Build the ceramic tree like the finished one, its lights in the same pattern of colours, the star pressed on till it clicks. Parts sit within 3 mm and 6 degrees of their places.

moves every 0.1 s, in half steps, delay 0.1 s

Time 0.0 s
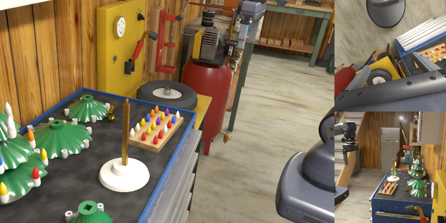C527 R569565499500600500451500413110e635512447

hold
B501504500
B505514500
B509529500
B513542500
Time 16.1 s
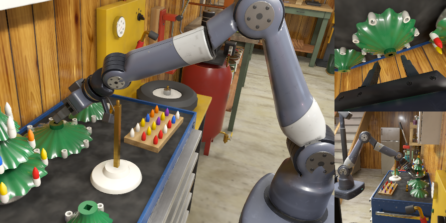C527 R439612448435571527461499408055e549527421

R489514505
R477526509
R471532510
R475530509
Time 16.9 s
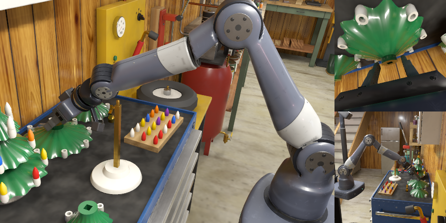C527 R431620451435571527461500408055e541534423

R502498502500500500474
hold
hold
R504498500
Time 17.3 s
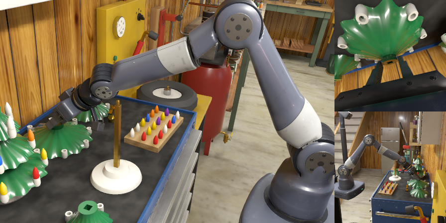C527 R431620451435571527461500408038e541534423

hold
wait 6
R502498498
hold
hold
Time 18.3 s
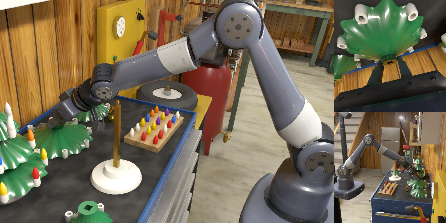C527 R432620451435571527461500408037e541534423

hold
R504484500
R508468501
R522438501
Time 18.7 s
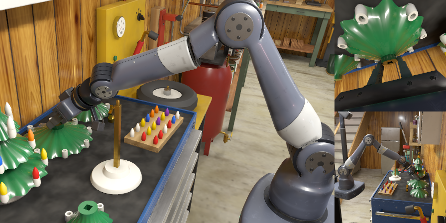C527 R432619450435571527461500408037e541533423

R541414503
R557398503
R569394504
R573396503
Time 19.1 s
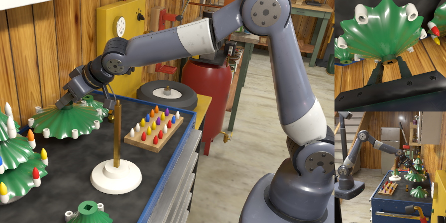C527 R443598451435571527461500408037e557522421

R575394503
R576398497
R577398488500502502500
R575398475
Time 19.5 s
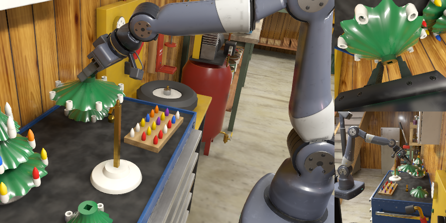C527 R458577450435571527461499408037e577515418

R573406457
R565420436
R556432414
R546450398
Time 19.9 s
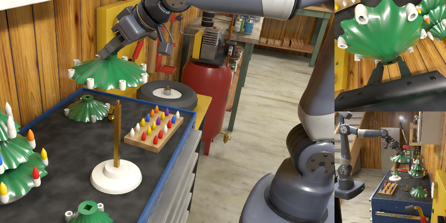C527 R472560436435571528461499408037e594512414

R537470391
R528500400
R524522416
R514530450
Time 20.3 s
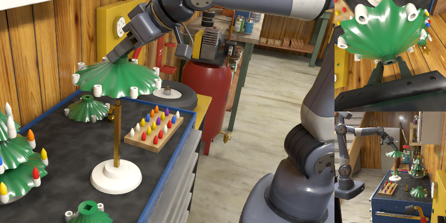C527 R478558417435570528461500408037e599512414

R505528479
R501518496
hold
hold
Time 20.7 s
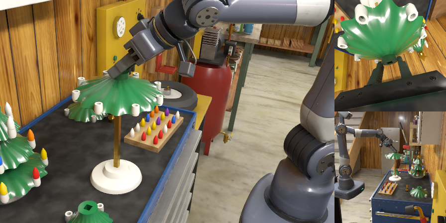C527 R479563412435570527461499408037e600512414

hold
hold
hold
R500498504
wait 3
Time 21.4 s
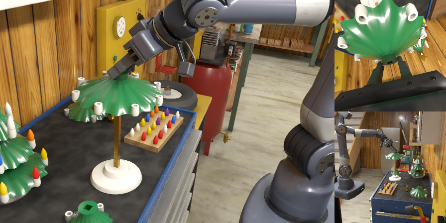C527 R479563413435571527461499408037e599512414

R502496500500502500500
R502500500
R500506498
R500508498
R500508500
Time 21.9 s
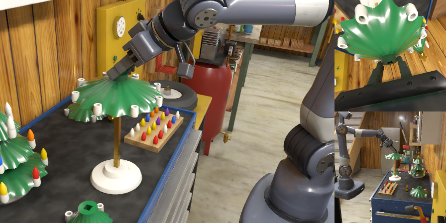C527 R479564412435571528460499408037e599512414

R502508502
R502508502
R502508500
R502508500
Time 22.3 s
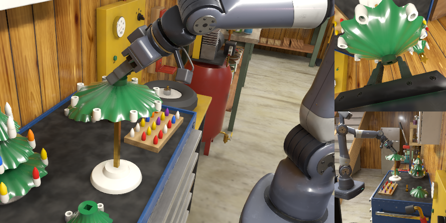C527 R479566412435571528460499408037e598512413

R502508502
R502508502
R502508502
R502508502
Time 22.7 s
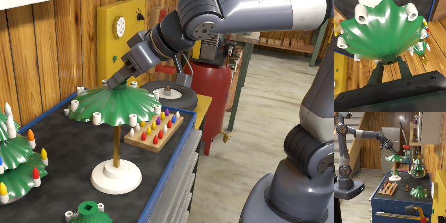C527 R478569412435571528460499408037e598512413

R502508502
R502510502
R502508500
hold
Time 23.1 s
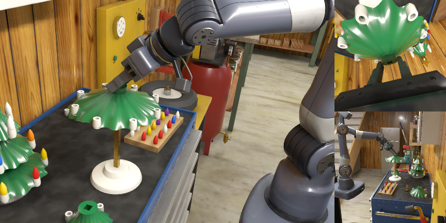C527 R479571412435571528460500408037e597512413

hold
hold
R502510500
R502526500
R502548500
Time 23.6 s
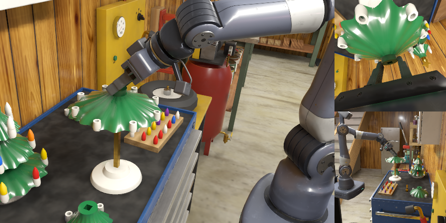C527 R479573412435571528460500408037e597512413

R502564498
R502570498
R502572498
R502574500
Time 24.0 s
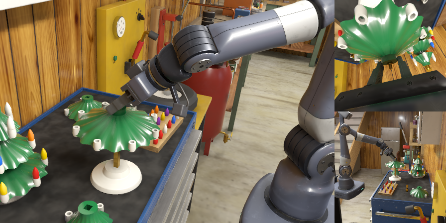C527 R479588412435571528460500408037e591512412

R502574498
R502574498
R502570498
R502556498
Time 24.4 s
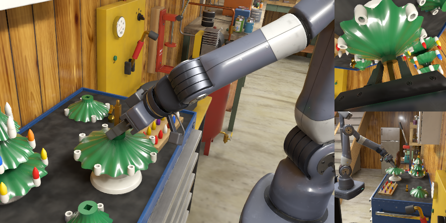C527 R479602412435571529460500408037e585513411

R502538498
R502516498
hold
hold
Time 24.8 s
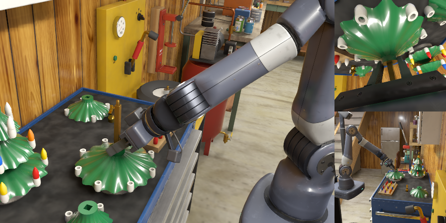C527 R479611412435571528460500408037e579514409

R500498498
R500500498
hold
hold
R502498500
hold
R502498500500500500500
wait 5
R502498500500500500513
hold
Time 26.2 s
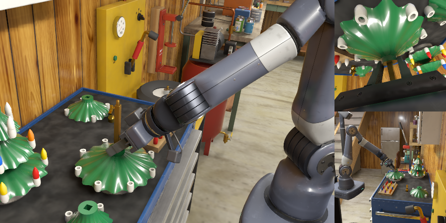C527 R479611412435571528460500408037e579514409

hold
hold
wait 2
R510492499
R520482496498500498495
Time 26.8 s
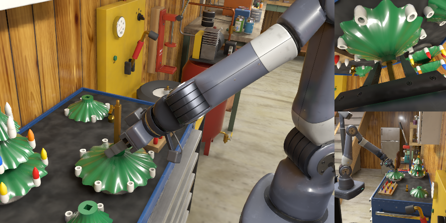C527 R479611412435571528460500408050e580514409

R538476501495500489500
R557476517491500477495
R562488545486500471500
R555506568484500468496
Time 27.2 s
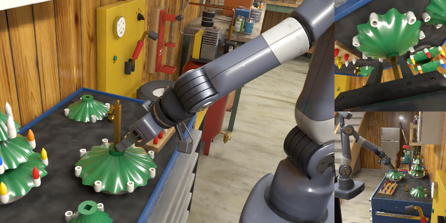C527 R486607413442577526460500408041e588512411

R539518584486500467500
R525522590486500469495
R516526597486500469500
R510528598488500469496
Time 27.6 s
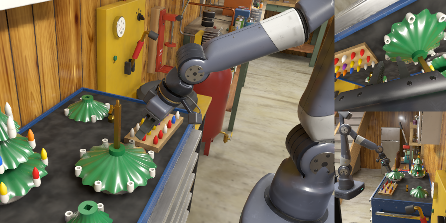C527 R495609429461590516459499409032e590512414

R506530598488500469500
R506528594488500469500
R508526578488500469500
R507524560488500471500
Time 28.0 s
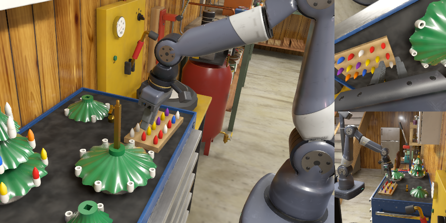C527 R497616450482598507459499409028e576515422

R506520535491502479500
R506512515496502486497
R505504505499500492500
hold
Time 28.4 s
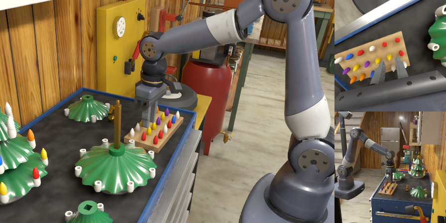C527 R498620459500600500458500409025e565520429

hold
hold
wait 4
R502500498
hold
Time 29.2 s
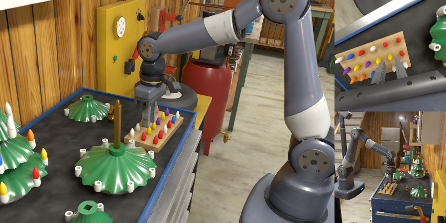C527 R498620459500600500458500409025e565520429

hold
hold
R504512500
R508526499
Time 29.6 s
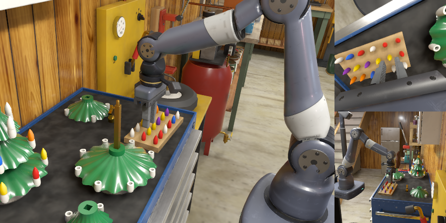C527 R498620458500600500458500409025e565520429

R506532501
R502530502
R502520500
hold
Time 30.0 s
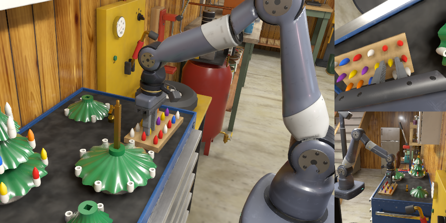C527 R499627458501600500458500409025e563521430

hold
R502498500500500500483
hold
R500498502
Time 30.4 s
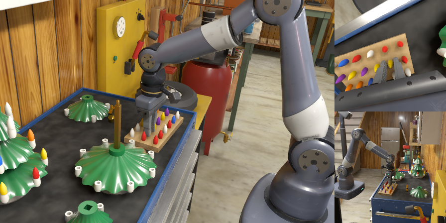C527 R499627458501600500458500409013e562521430

hold
hold
R502498500500500502495
hold
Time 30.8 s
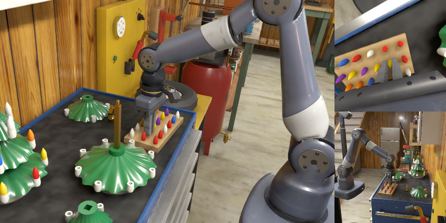C527 R499627458501600500458500409012e562521430

R502500500500500500500
hold
R502496500
R502484500
